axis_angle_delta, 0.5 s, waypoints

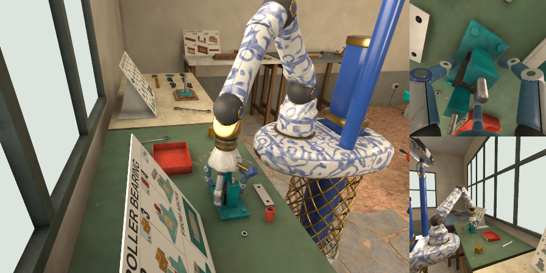R 434 264 39, -1 1 -100, 100 -1 -1, 88, tips 0 -52 147, 45 26 147, -45 26 147. Base. Camera 624 802 508, -21 -86 -46, -97 22 2

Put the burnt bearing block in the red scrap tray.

position: 0.0 0.0 0.0; gripper: 3.7; thumb: 0.0 2.8 0.2; index: -2.3 -1.3 -0.2; middle: 2.2 -1.3 -0.2
base: 0.0 0.0 0.0
